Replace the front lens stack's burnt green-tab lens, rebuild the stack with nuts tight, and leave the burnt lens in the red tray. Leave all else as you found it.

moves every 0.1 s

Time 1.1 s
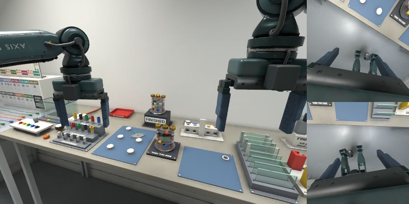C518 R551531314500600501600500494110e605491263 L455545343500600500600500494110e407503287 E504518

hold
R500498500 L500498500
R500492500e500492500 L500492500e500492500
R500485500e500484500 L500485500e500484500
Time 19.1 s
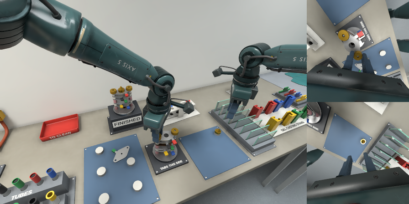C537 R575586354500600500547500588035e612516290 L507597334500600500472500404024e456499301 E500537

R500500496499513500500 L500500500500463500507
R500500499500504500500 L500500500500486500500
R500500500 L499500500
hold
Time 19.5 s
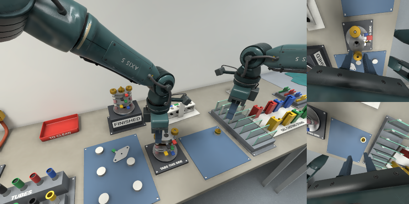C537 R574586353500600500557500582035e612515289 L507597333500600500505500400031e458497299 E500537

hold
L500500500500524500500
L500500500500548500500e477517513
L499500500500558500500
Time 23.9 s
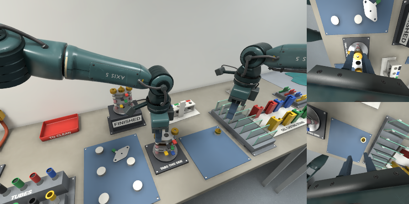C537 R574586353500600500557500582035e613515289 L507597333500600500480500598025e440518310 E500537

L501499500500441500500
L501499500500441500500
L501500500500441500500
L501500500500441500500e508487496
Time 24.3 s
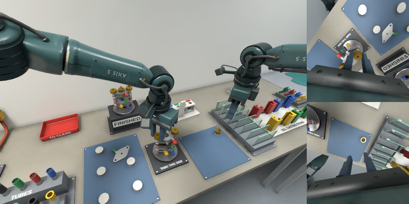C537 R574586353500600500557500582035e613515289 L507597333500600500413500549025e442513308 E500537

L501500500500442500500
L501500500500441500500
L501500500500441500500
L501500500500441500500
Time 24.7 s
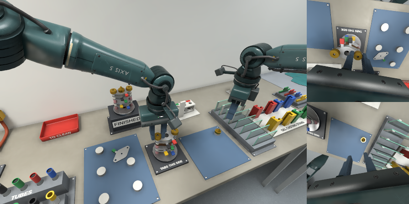C537 R574586353500600500557500582035e612515289 L507597333500600500406500466025e446508307 E500537

L500500500500441500500e512484492
L500500500500442500500
L500500500500441500500
L500500500500441500500
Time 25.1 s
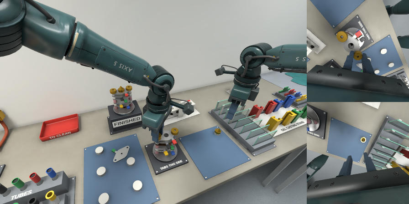C537 R574586353500600500557500582035e612515289 L507597333500600500464500407025e451502303 E500537

L500500500500445500510
L500500500500465500506
hold
hold
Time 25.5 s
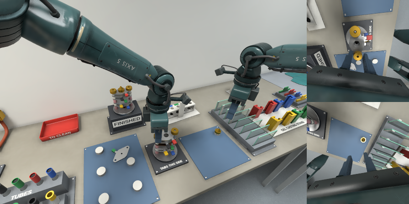C537 R574586353500600500557500582035e612515289 L507597333500600500505500400031e454499301 E500537

L500500500
hold
L500500500500500500500
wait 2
L500500500500524500500
L500500500500548500500
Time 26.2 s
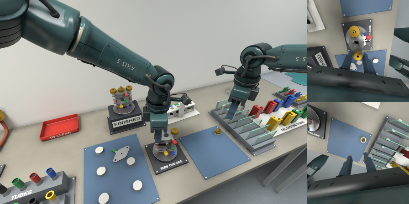C537 R574586353500600500557500582035e612515289 L507597333500600500492500400031e453499302 E500537

L500500500500559500500
L500500500501559500500
L500500500501559500500
L500500500500560500500
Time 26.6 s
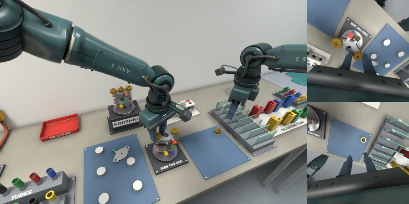C537 R574586353500600500557500582035e612515289 L507597333500600500420500440031e447505305 E500537

L500500501500559500500
L500500501500559500500
L500500500500559500500e493510504
L500500500501559500500
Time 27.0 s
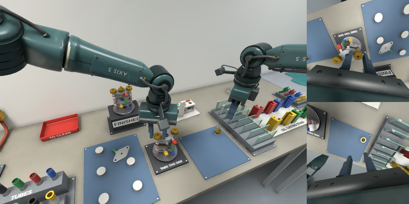C537 R574586353500600500557500582035e612515289 L507597333500600500402500522031e443511308 E500537

L500500500501560500500
L500500499500560500500
L500500500500560500500
L500500500500559500500
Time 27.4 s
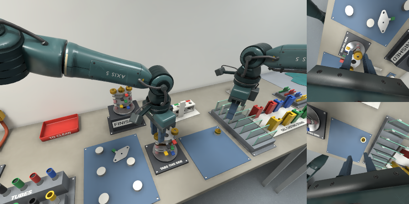C537 R574586353500600500557500582035e612515289 L507597333500600500454500589031e440516309 E500537

L500500500500559501500e497508502
L500500500500559500500
L500500500500559500500
L500500500500559500500
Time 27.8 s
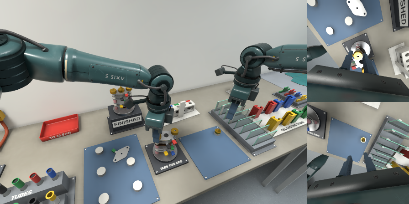C537 R574586353500600500557500582035e612515289 L507597333500600500537500593031e439520310 E500537

L500500500500559500500e498506501
L500500500501559500500
L500500500501560500500
L500500500500560500500
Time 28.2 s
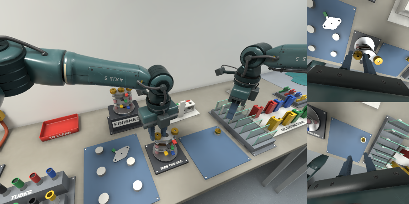C537 R574586353500600500557500582035e612515289 L507597333500600500594500533031e437523311 E500537

L500501500500560501500
L500500500500559501500e500505501
L500500500500559500500
L500500500500555500490
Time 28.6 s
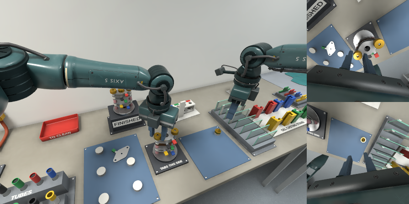C537 R574586353500600500557500582035e612515289 L507597333500600500586500449031e437526311 E500537

L500500500500535500500
L500500500500514500500
hold
L500500500500496500500
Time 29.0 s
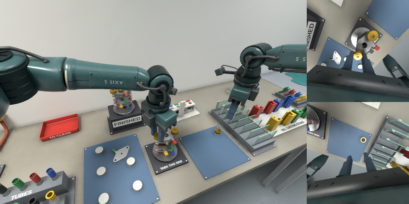C537 R574586353500600500557500582035e612515289 L507597333500600500566500425025e436528311 E500537

L500500500500476500500
L500500500500454500500e502492499
L500500500500443500500
L500500500500441500500
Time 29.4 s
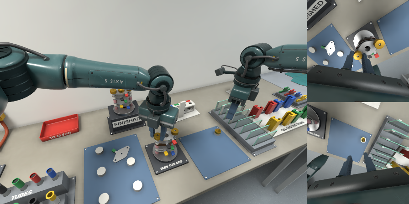C537 R574586353500600500557500582035e612515289 L507597333500600500595500470025e437525311 E500537

L500500500500440500500
L500500500500440500500e503493499
L500500500500441499500
L500500500500441499500e503490498
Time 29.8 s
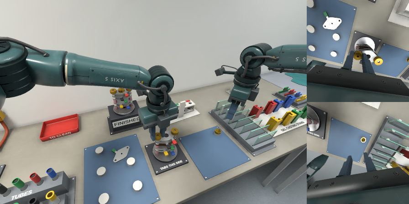C537 R574586353500600500557500582035e612515289 L507597333500600500585500553025e438523311 E500537

L500500500500440499500
L500500500500440500500
L500500500500440500500
L500500500500441500500
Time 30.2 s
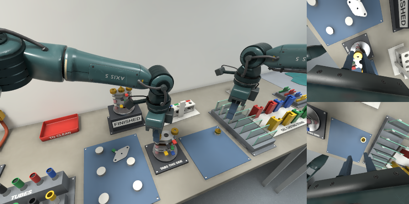C537 R574586353500600500557500582035e612515289 L507597333500600500515500599025e439519310 E500537

L500500500500441500500e505488497
L500500500500440499500
L500500500500440500500
L500500500500440500500
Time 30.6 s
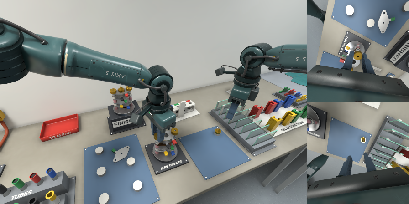C537 R574586353500600500557500582035e612515289 L507597333500600500434500575025e441515309 E500537

L500500500500441500500e507488496
L500500500500441500500
L501500500500440500500
L501500500500441499500
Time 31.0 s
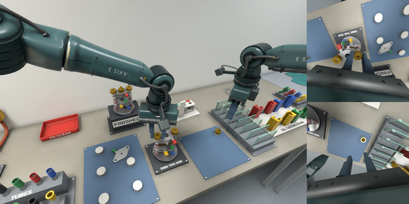C537 R574586353500600500557500582035e612515289 L507597333500600500400500499025e444510307 E500537

L501500500500441499500e510485494
L500500500500441500500
L500500500499440500500
L500500500499441500500
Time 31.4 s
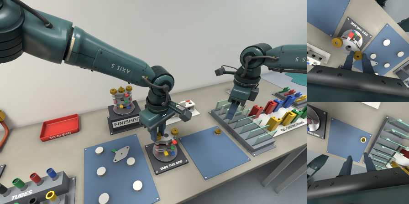C537 R574586353500600500557500582035e612515289 L507597333500600500435500424025e448504305 E500537

L501500500500441500500
L501500500500445500510
L500500500500464500506
L500499500500486500500
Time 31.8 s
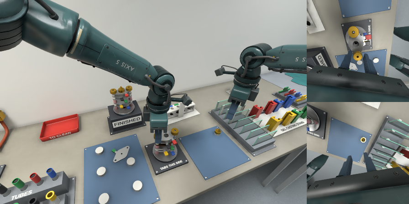C537 R574586353500600500557500582035e612515289 L507597333500600500502500400033e453500302 E500537

hold
L500500500
hold
hold
L500500500500524500500
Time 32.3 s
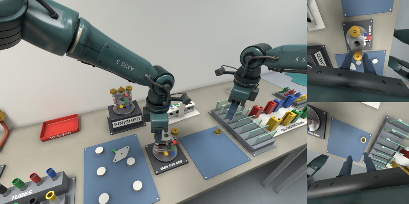C537 R574586353500600500557500582035e612515289 L507597333500600500505500400031e453499302 E500537

L500500500500548500500
L499500500500559500500
L500500500500559500500
L500500500501560500500
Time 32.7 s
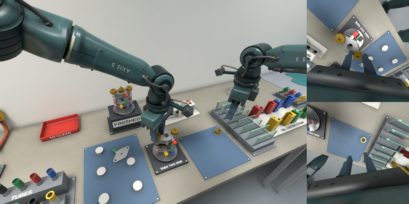C537 R574586353500600500557500582035e612515289 L507597333500600500434500425031e448505305 E500537

L500500501501560500500
L500500500500560500500e492512505
L500500500500559501500
L500501500501559500500
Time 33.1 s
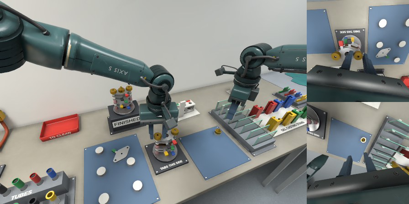C537 R574586353500600500557500582035e612515289 L507597333500600500400500501031e444510307 E500537

L500500500500560500500
L499500500500560500500
L500500500500560500500
L500501500500559500500e495508502
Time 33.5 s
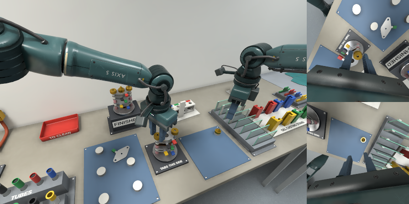C537 R574586353500600500557500582035e612515289 L507597333500600500436500577031e440516309 E500537

L500501500500560500500
L501500500500560500500
L500500500501560500500
L500500500501559500500
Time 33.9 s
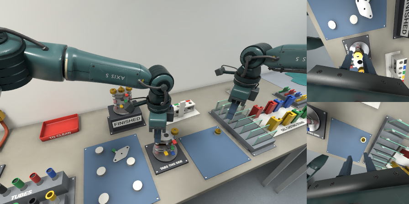C537 R574586353500600500557500582035e612515289 L507597333500600500518500598031e439520310 E500537

L500500500500559500500
L500500500500559501500e499505501
L500500500500560501500
L500500500500560500500
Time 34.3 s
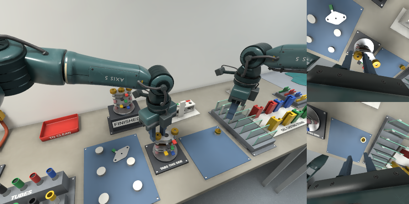C537 R574586353500600500557500582035e612515289 L507597333500600500586500551031e438523311 E500537

L500500501500560500500
L500501500500559500500
L500500500500560500500e500504501
L500500500500560500500
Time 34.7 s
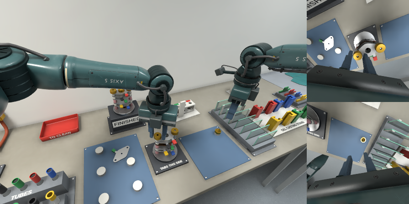C537 R574586353500600500557500582035e612515289 L507597333500600500595500467031e437526311 E500537

L500500500501556500490
L500501500500536500500
L500500500500514500500
hold
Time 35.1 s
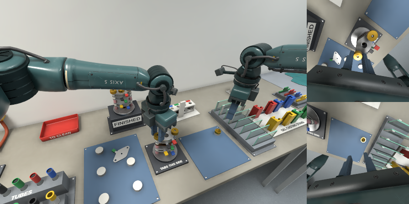C537 R574586353500600500557500582035e612515289 L507597333500600500564500423025e436528312 E500537

L500500500500496500500
L500500500500475500500
L500500500500454500500
L500500500500443500500e503492499
